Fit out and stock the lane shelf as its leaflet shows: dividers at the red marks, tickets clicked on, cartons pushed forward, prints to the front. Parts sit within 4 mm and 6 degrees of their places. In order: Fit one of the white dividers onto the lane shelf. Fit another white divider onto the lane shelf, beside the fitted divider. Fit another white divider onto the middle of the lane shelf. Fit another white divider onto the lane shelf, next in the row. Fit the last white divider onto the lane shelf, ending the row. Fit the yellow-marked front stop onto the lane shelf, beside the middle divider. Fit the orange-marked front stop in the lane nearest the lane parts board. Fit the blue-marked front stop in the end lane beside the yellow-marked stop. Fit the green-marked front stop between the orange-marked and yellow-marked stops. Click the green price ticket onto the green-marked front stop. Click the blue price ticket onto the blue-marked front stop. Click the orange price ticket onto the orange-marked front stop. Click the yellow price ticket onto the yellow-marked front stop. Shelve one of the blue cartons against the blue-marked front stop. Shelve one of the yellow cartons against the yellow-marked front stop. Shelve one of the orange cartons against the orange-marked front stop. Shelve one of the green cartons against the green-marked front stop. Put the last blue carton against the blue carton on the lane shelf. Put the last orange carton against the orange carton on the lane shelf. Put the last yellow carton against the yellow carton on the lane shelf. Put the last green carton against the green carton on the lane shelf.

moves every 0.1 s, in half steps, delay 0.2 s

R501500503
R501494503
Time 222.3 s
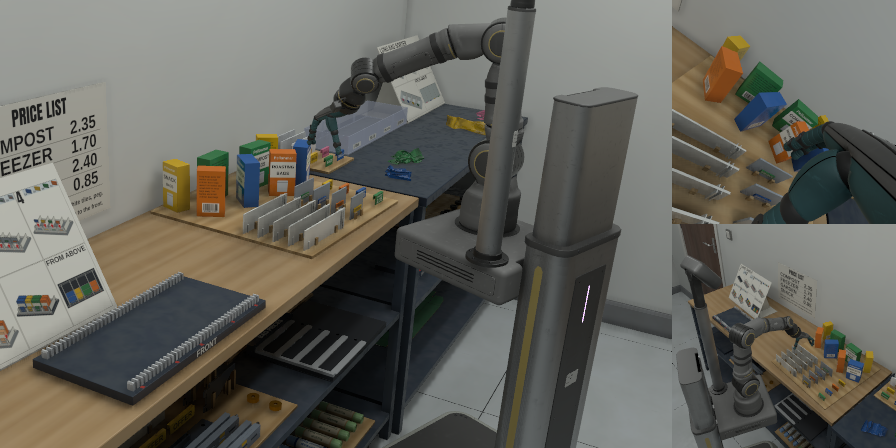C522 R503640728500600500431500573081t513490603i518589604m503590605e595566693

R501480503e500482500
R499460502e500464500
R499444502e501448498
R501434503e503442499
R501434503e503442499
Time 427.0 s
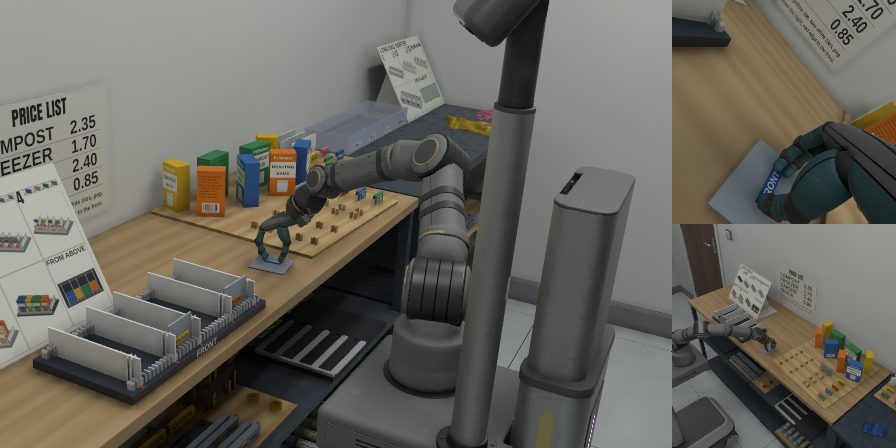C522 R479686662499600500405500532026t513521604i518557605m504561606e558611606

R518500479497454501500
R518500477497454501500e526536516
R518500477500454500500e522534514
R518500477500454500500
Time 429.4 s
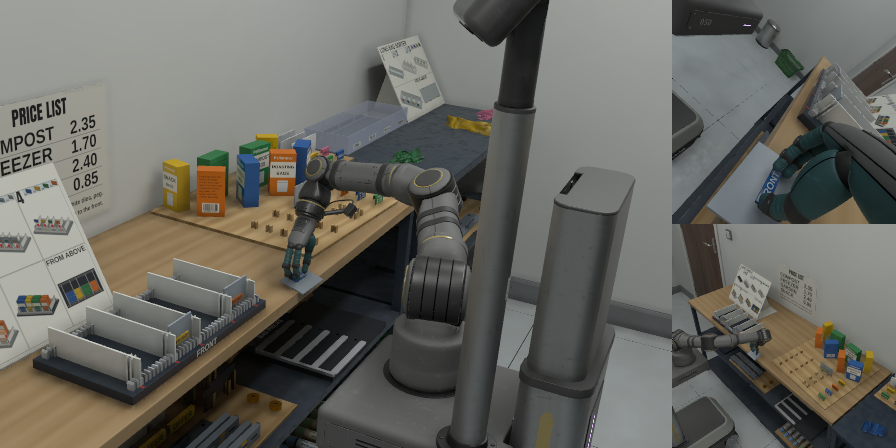C522 R495685644502600498455499411026t513521604i518557605m504561606e556628614

hold
R500504500
R500508500
R500512500
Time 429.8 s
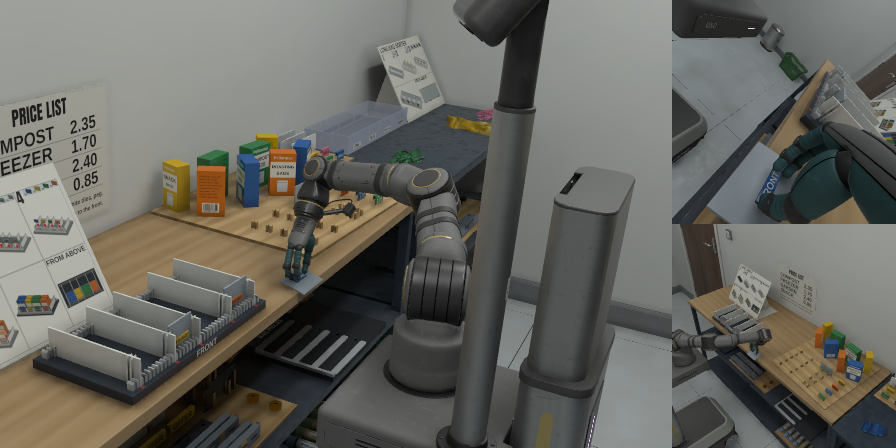C522 R495686644502600498456499410026t513521604i518557605m504561606e556629614

R500512500
hold
hold
hold
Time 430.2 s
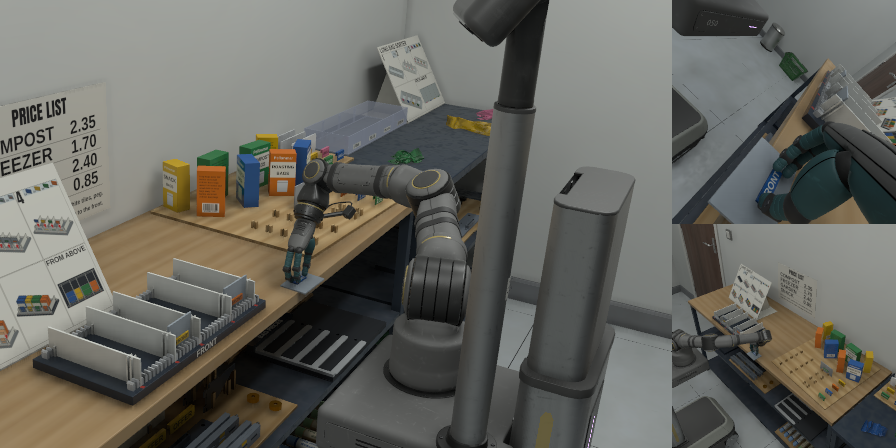C522 R495687644502600498456499410025t513521604i518557605m504561606e556629615

Rm500498499
Rt501500500i500503500m500500499
Rt500494501i500508501m500505500
R498502499t500490501i500511501m500507500
Rt500490500i500511500m500507500
Ri500506500
R500500500i500502500
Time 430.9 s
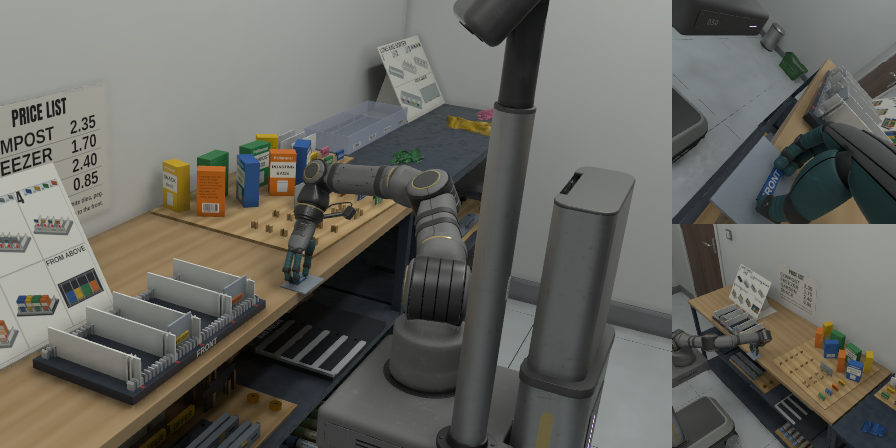C522 R495688644502600498456499410039t513514605i518565606m504566605e556629615

Rt500499500
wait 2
R500494500
R498488499
R498482499
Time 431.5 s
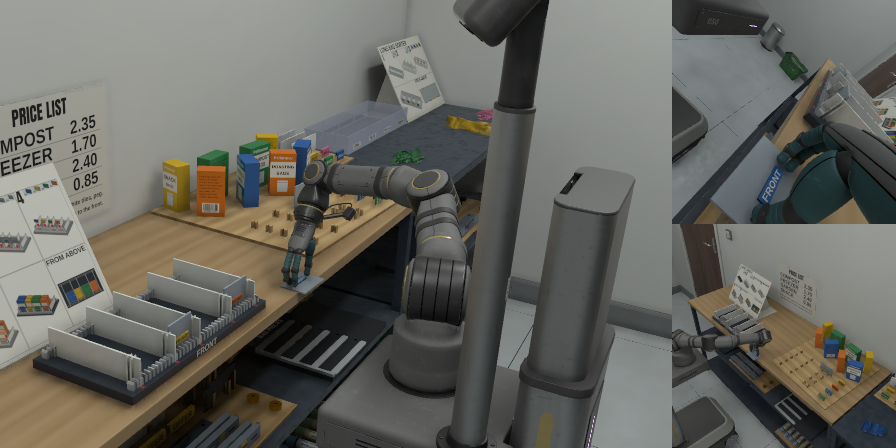C522 R495688644502600498455499410046t513510604i518569606m504569605e556629615

R500480500
R500472500
R500464500e500494500
R498458499
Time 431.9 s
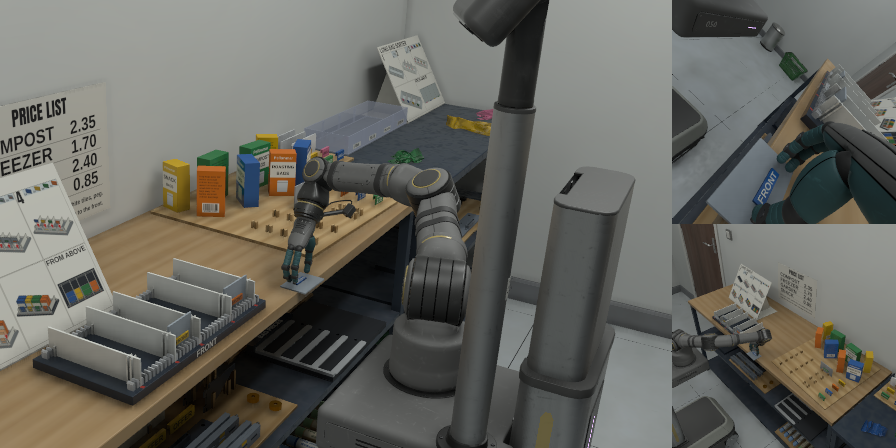C522 R495685644502600498455499410046t513510604i518569606m504569605e556628614

R497458501
R500470500
R500482500
R500492500
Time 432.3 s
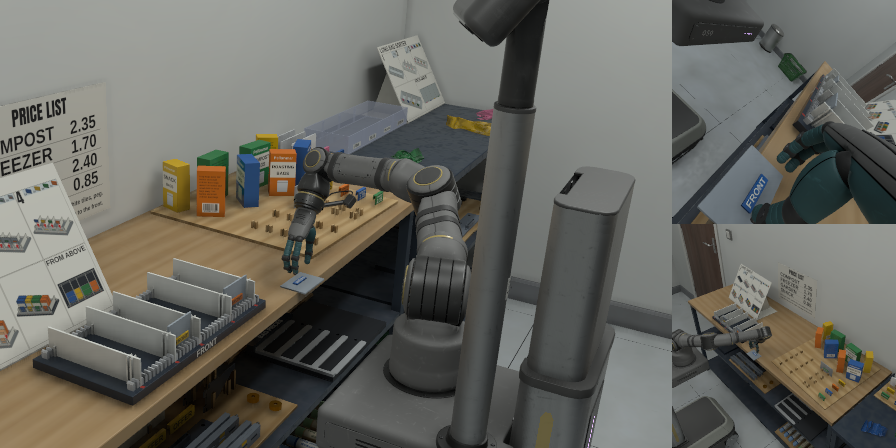C522 R495679644502600498455499410046t513510604i518569606m504569605e556626614

hold
hold
hold
hold
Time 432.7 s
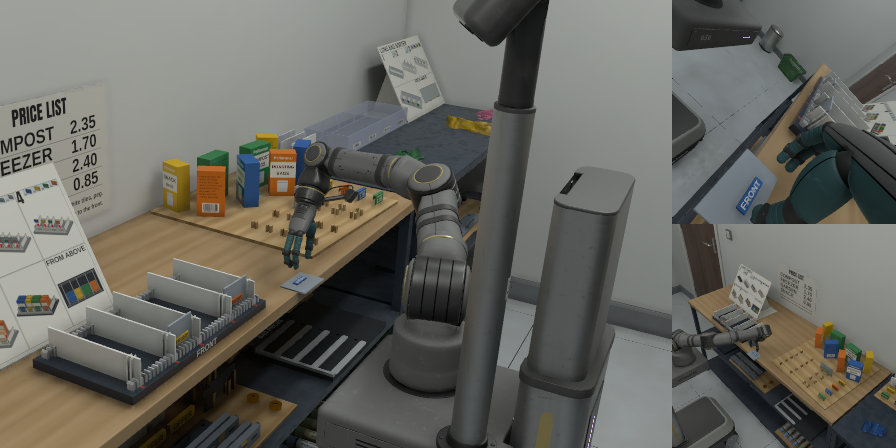C522 R495678644502600498455499410046t513510604i518569606m504569605e556626614

R500492500e500492500
R500478500e500480500
R500460500e500464500
R498444499e498450499
R498436499e498442499
R498436499e498440499
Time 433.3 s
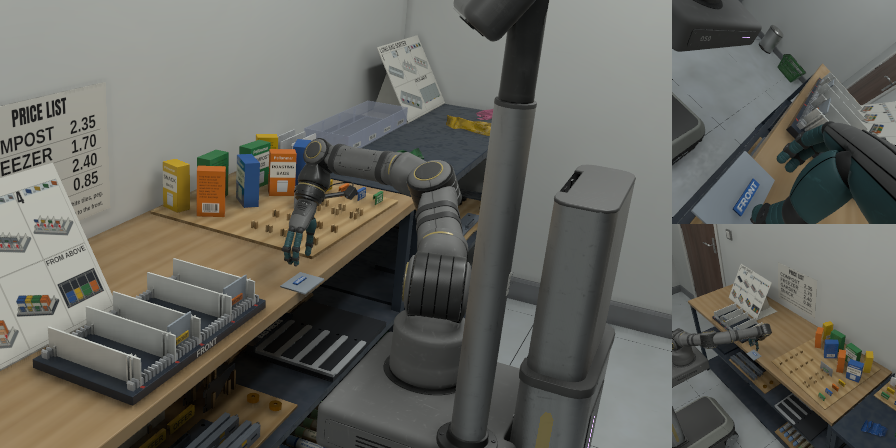C522 R495674644502600498455499410046t513510604i518569606m504569605e556622614

R500440500e500442500
R500442500e500444500
R500444500e500446500
R500446500e500446500
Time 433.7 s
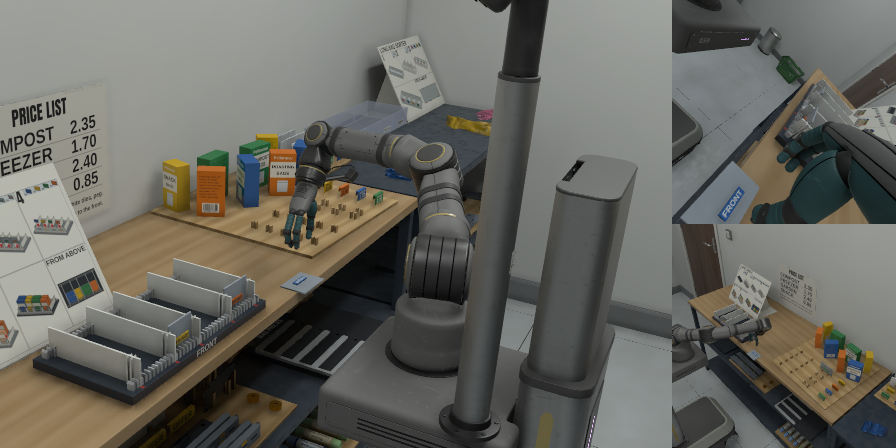C522 R495664644503600498455499410046t513510604i518569606m504569605e556613613

R498446499e500446500
R498446499e500446500
R498446499e500446500
R500450500e499448502
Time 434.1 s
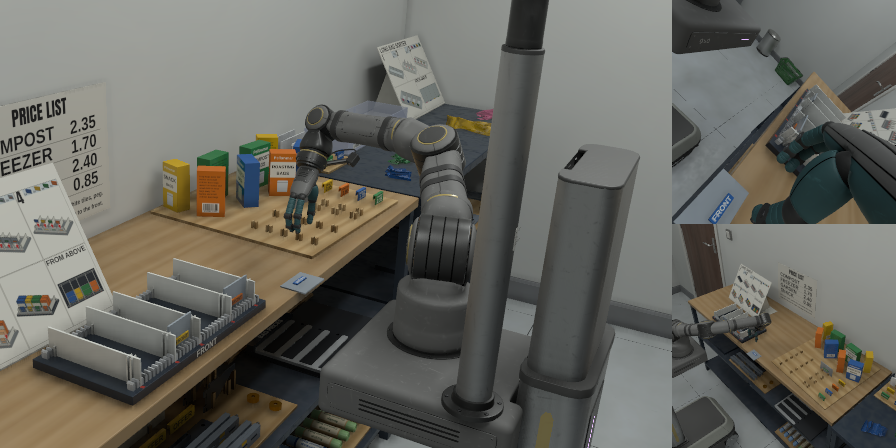C522 R495656644502600498455499410046t513510604i518569606m504569605e556604613

R500460500e501454503
Re501470503
hold
hold
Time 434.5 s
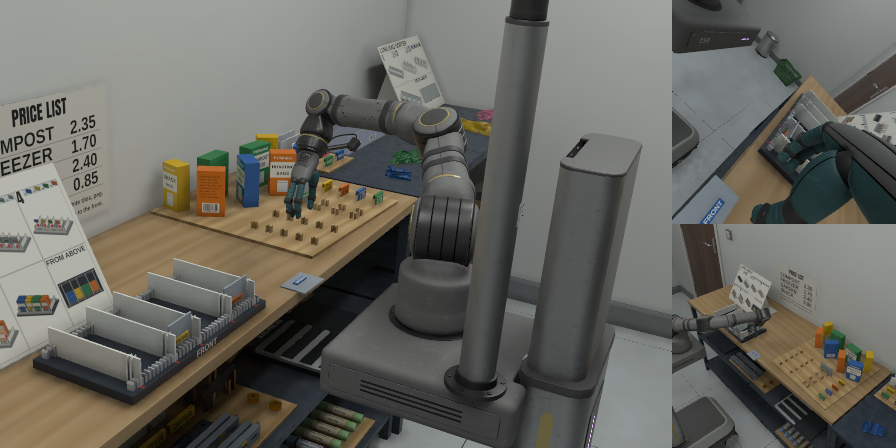C522 R495648644502600498455499410046t513510604i518569606m504569605e556597614

hold
hold
Re493486497
Re485468489
Re472454484
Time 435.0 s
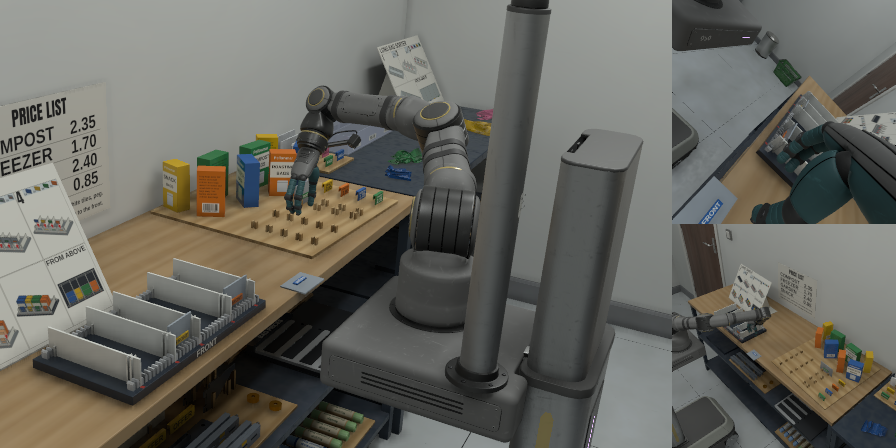C522 R495648644502600498455499410046t513510604i518569606m504569605e556596614

Re466448479
Re460450476
Re456452475
R499498502e454458476
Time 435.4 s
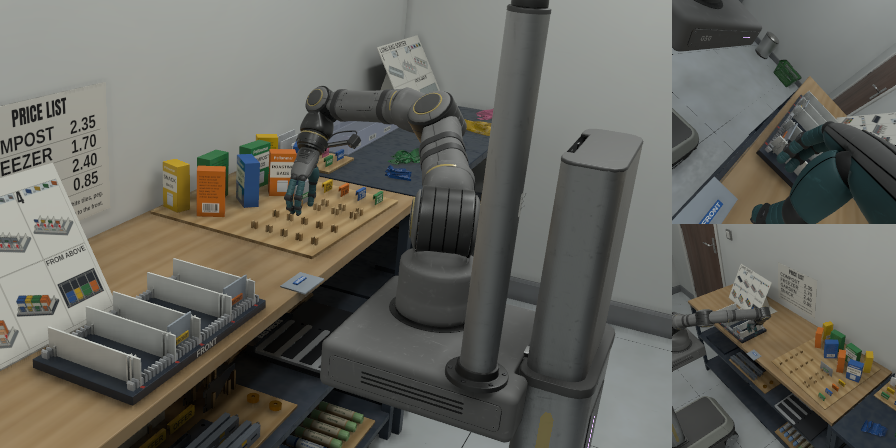C522 R495648644503600498456499410046t513510604i518569606m504569605e551589611

Re452464475
Re450470474
R500498500500500500500e448474473
Re447480475
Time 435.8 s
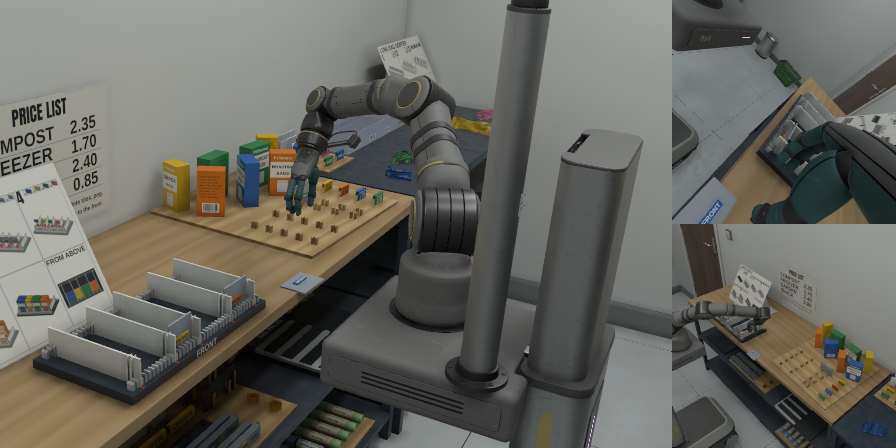C522 R495648644503600498456499410046t513510604i518569606m504569605e544583607

Re447484475
R499498502
hold
hold
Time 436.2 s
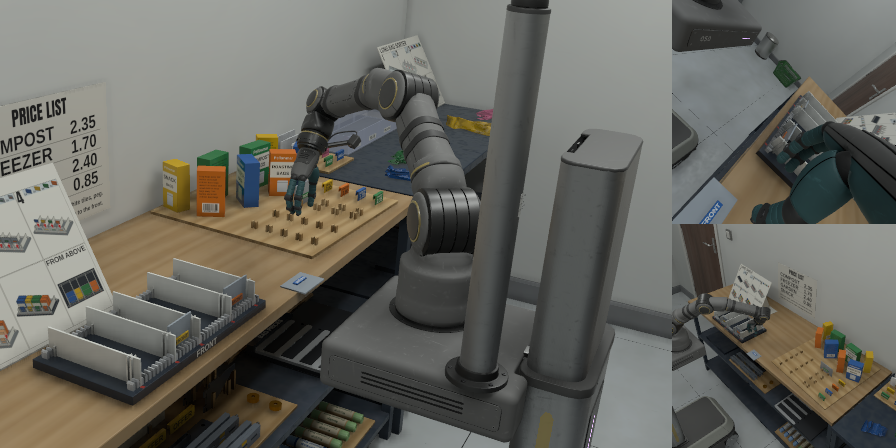C522 R495648644502600497456499410046t513510604i518569606m504569605e536580603

hold
hold
hold
B500502500
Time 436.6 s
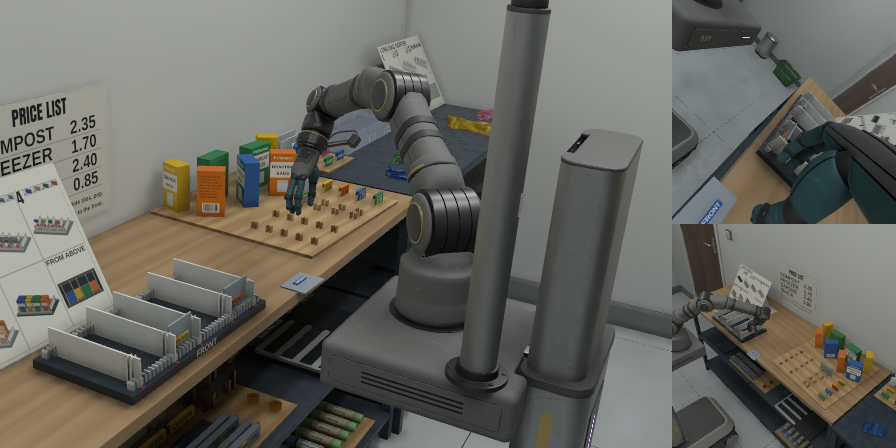C522 R495648644502600498456499410046t513510604i518569606m504569605e535580603

B500511500
B500526499
B499540498
B499546498
B499544499
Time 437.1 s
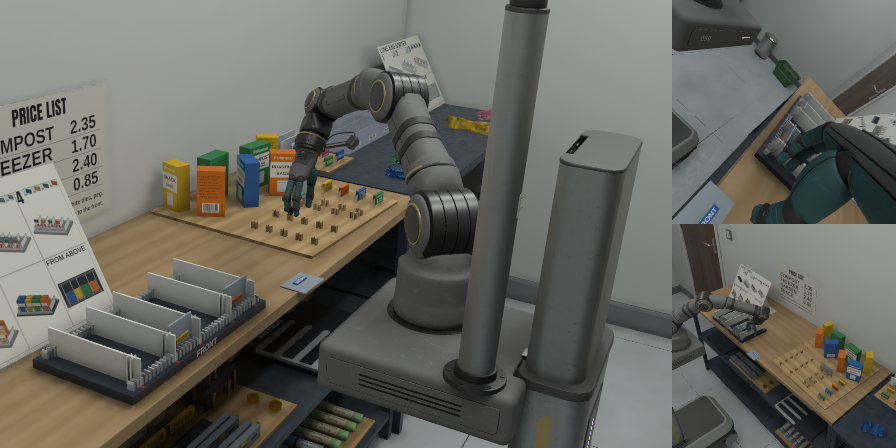C522 R492648639502600497455499411046t513510604i518569606m504569605e531580594

B500533499
B500516500
hold
hold
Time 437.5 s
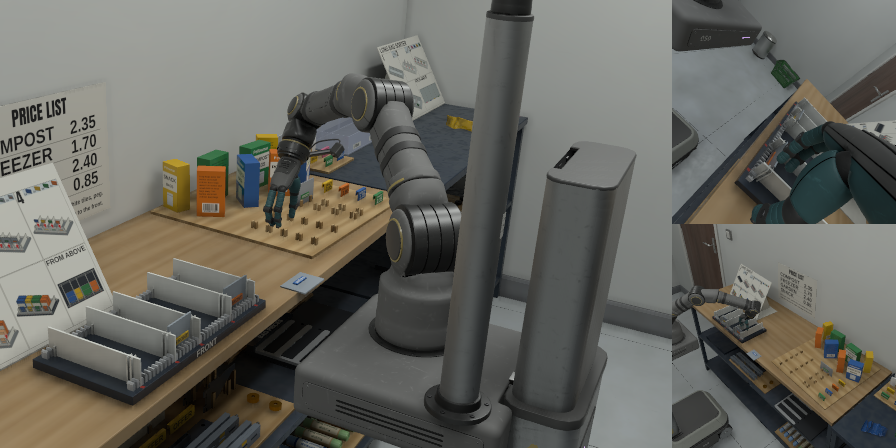C522 R485648623503600498455499411046t513510604i518569606m504569605e526580582

hold
hold
hold
hold
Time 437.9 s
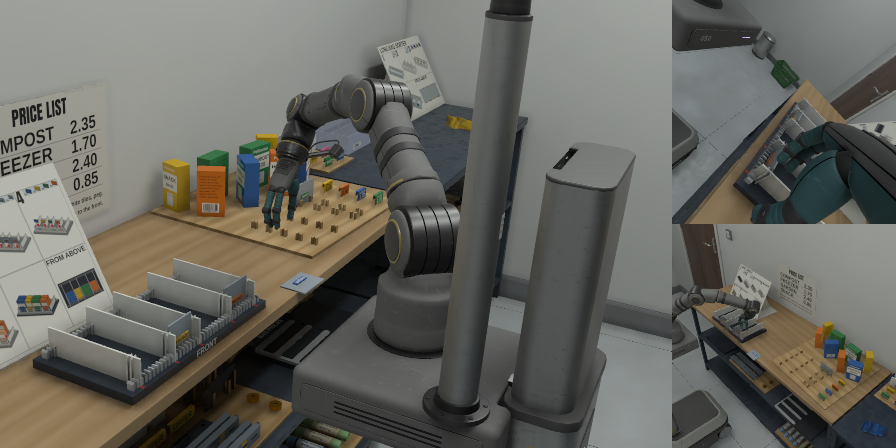C522 R485648624503600498455499411046t513510604i518569606m504569605e526580582

R499504497496512498500t500503500i500498500m500498500
R497508497492526494500t500508500i500492500m500492500
R496512494487540490500t500512500i500488500m500488500
R495516491483550488500t501510499i500494499m500497500
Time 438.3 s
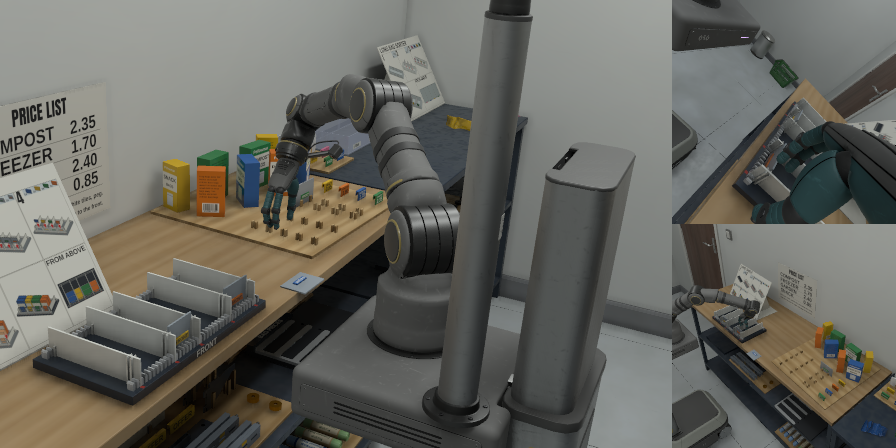C522 R485648623503600496451498413041t513513604i518566606m504566605e526580582

R494518489478558486500t500499500i500498500m500499500
R494518489474564484500t500502500i500497500m500497500
R494520489468572482500t501509498i500492499m500495499
R493520491465578481500t502526492i500482495m500490497
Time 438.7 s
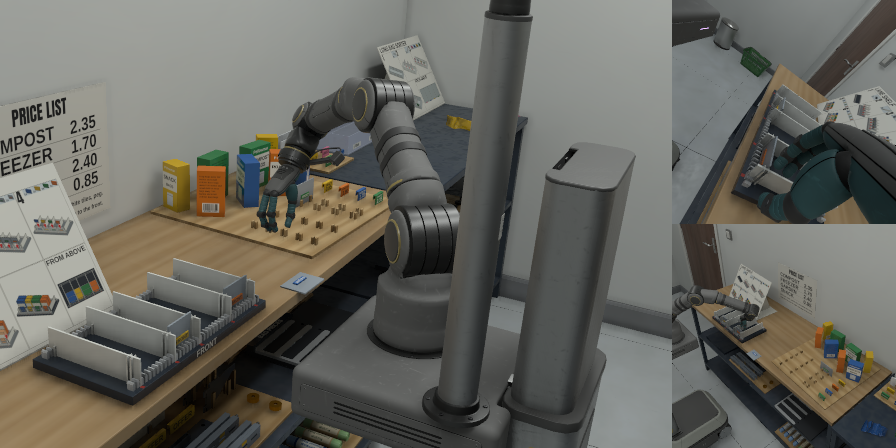C522 R484651621507598484428494431028t513519604i518559605m504560605e527580582

R491520490461584479500t500499500i500499500m500499500
R491520492457588477500t499493502i500506501
R491520496451592477500
R494520499447596477500i500504501
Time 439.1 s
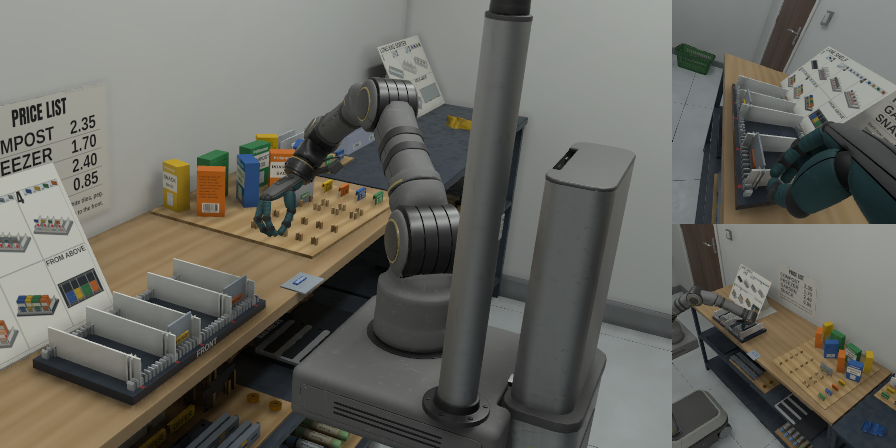C522 R483654619506592462405493469014t513527603i518553604m504555605e529579582

R494520504442600477500
R496520509439602476500
R498520514433606478500
R504520521429606478500
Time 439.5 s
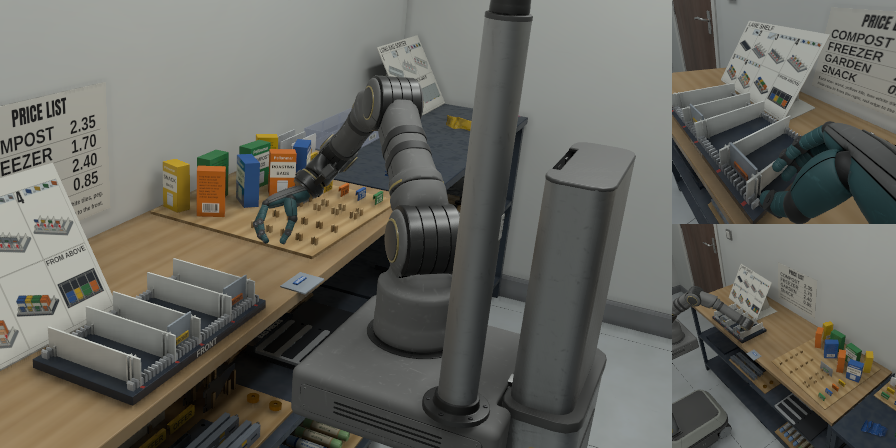C522 R481657618490577437402504521022t513523604i518557605m504557605e531578582

R509522525426608479500
R513526530423608482500
R520528535422608484500
R528532536421608486500
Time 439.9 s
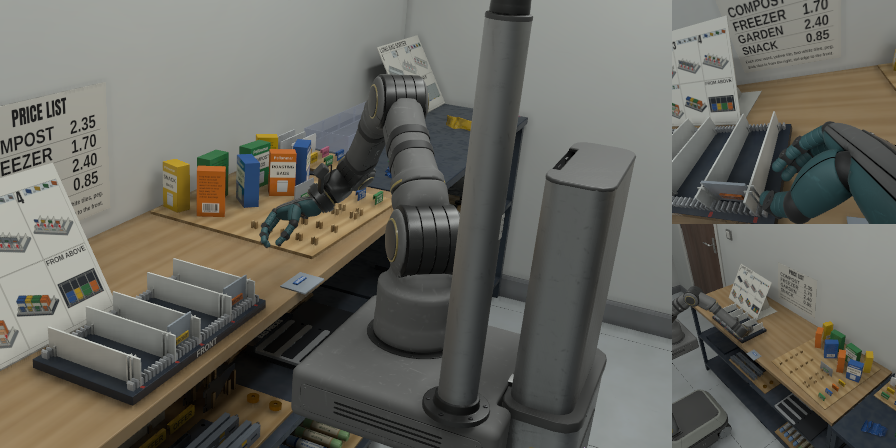C522 R481659621456552426430532564022t513522604i518557605m504557605e533577582

R536534537422608488500
R543538536423606491500
R550540535424604494500
R556542531426602494500
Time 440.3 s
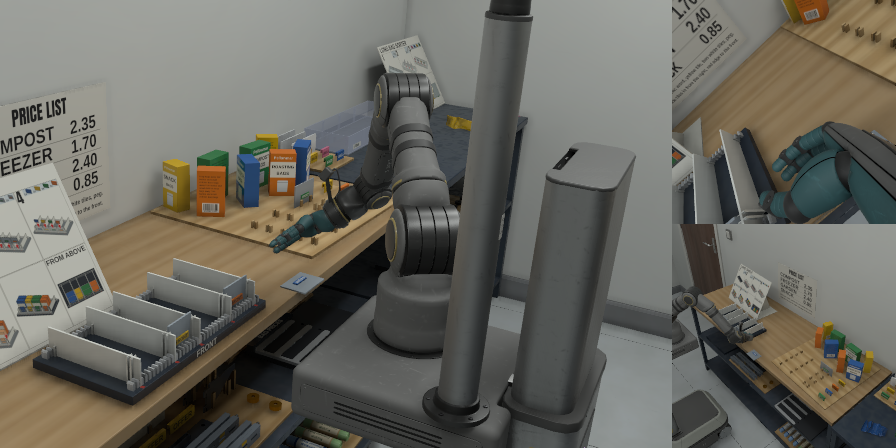C522 R485664628421528446474565571022t513522604i518557605m504557605e535576582

R561544526430598496500
R565544521434594498500
R565544515439588500500
R565544511443584502500
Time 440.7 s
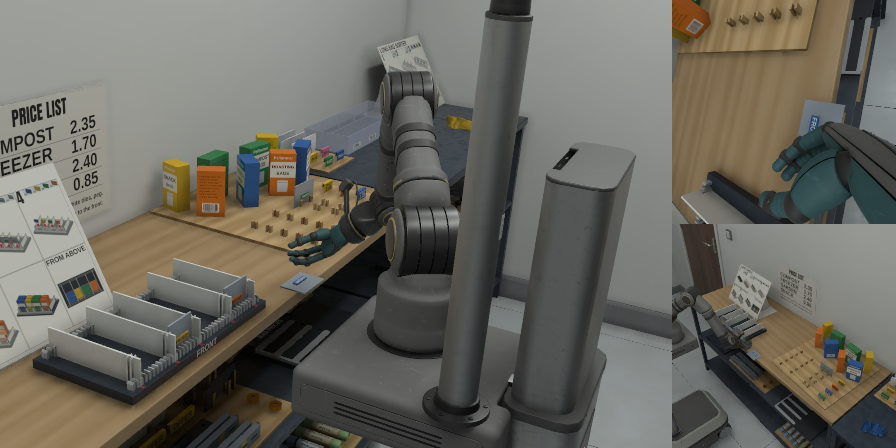C522 R494670634402516486508589545022t513522604i518557605m504557605e537576581

R563540505447578501500
R563538501454572502500
R555534498460562502500
R548532495466554503500
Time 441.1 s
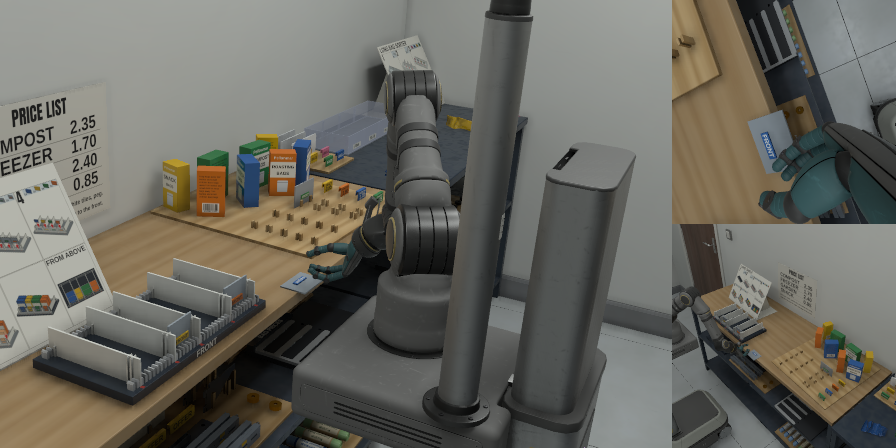C522 R504676636404516524519598511022t513522604i518557605m504557605e539575581

R532532496476536501500
R516534498
R502540501
R497546503
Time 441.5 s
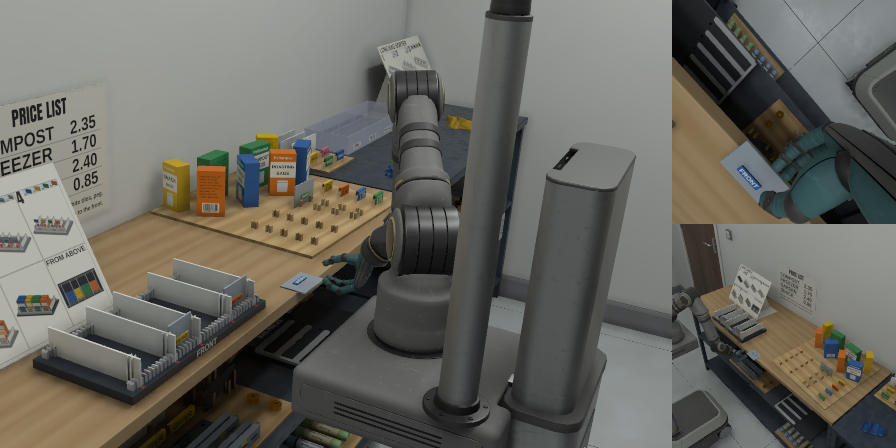C522 R510682636412520543518598492022t513522604i518557605m504557605e539576582

R495544502500502500500
R495540502
R496528500
R497516501
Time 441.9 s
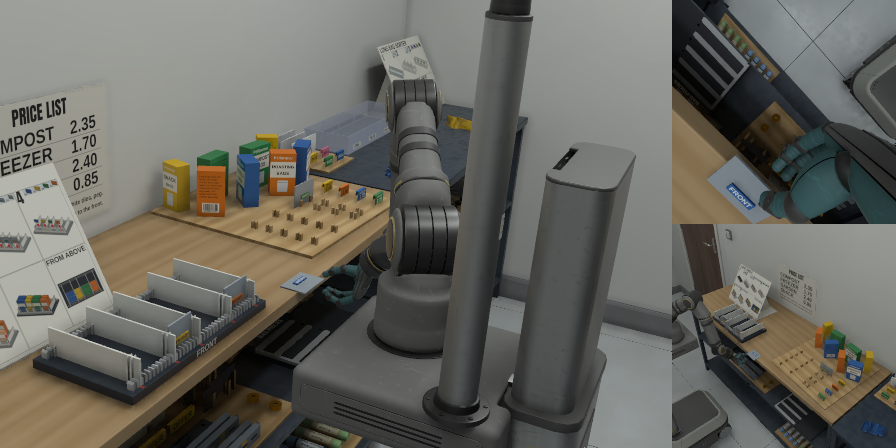C522 R510688636413521544518598490022t513522604i518557605m504557605e539581585

hold
hold
hold
hold
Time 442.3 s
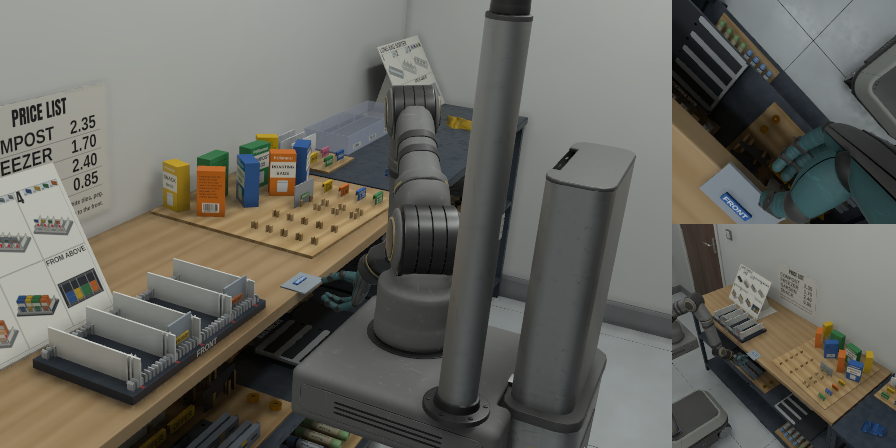C522 R509690637413521545518598491022t513522604i518557605m504557605e539582586

R486502507
R473504512
R464506517
R464504517
R468502514
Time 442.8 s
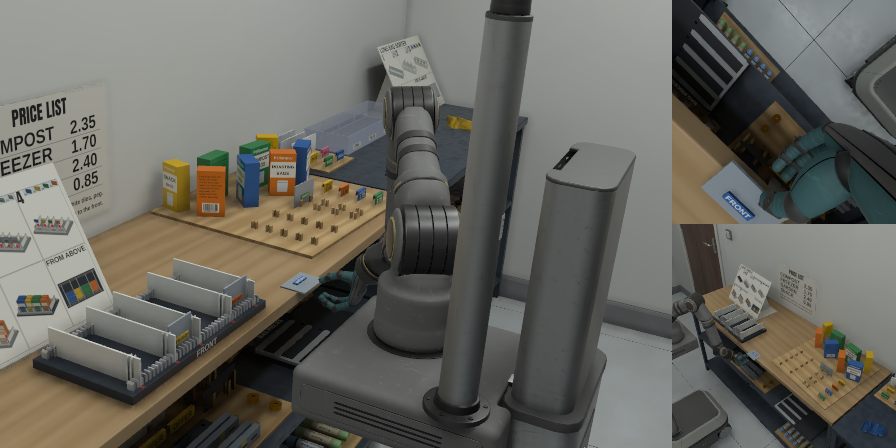C522 R507691638413521544518598490022t513522604i518557605m504557605e538583587

R472500514
R481500509
hold
hold
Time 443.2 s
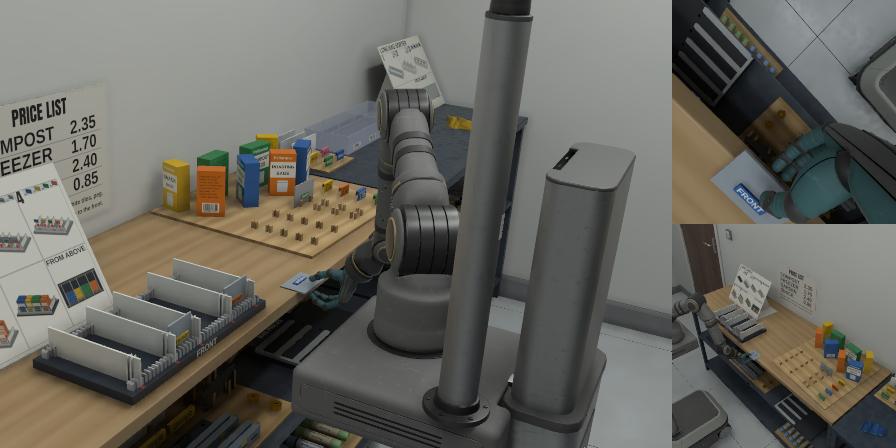C522 R502691640413521544518598491022t513522604i518557605m504557605e536584587

hold
hold
Rt501510500i500490499m500488499
hold
Ri500489499m500489499
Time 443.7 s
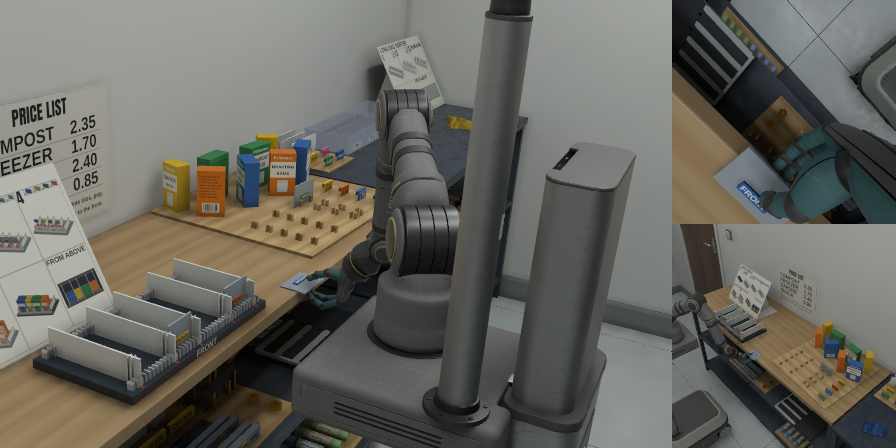C522 R502691640413521545518598490018t513524604i518555605m503554605e536584587

Rt500504500
Rt500503500
Rt499504499i500497499m500497498
Rt499506499i500496499m500496498
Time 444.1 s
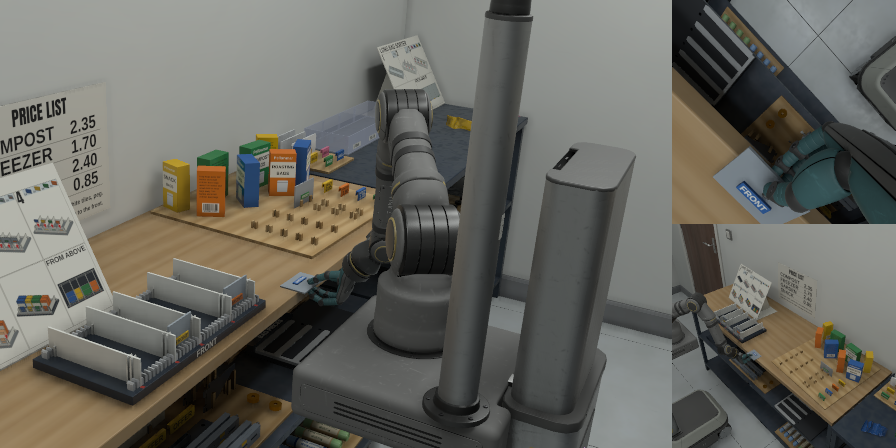C522 R502691640413521545518598491002t513531605i518545605m503545605e536584587

Rt499508499i499495499m501495497
Rt499509498i499495498m501495497
Rt500511496i499494497m501494496
Rt500512495
hold
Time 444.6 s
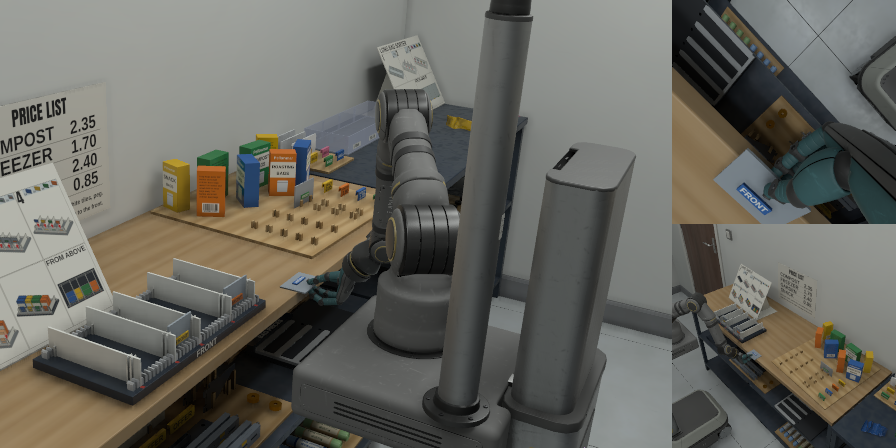C522 R502691640413521545518598491000t513532605i517544605m504544604e536584587

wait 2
R500490500
R500478500
R500466500
R500460500
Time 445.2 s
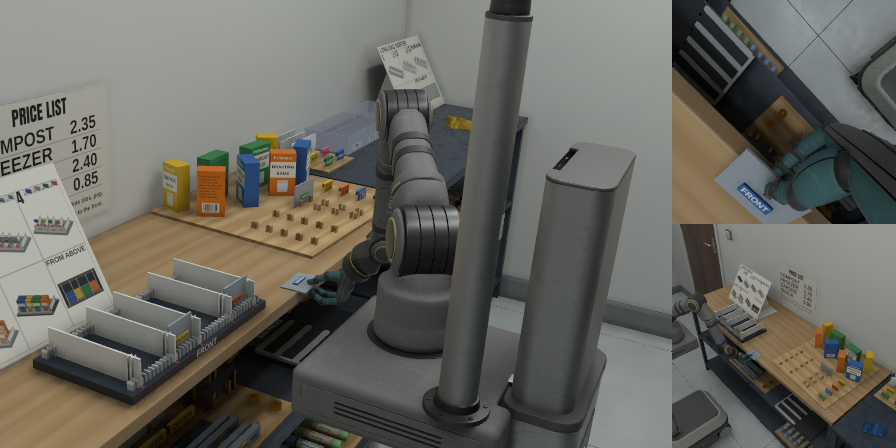C522 R502691640413521545518598491000t512532605i517544604m505544603e536584587

R498462499
R499464502
R498474499
R500486500
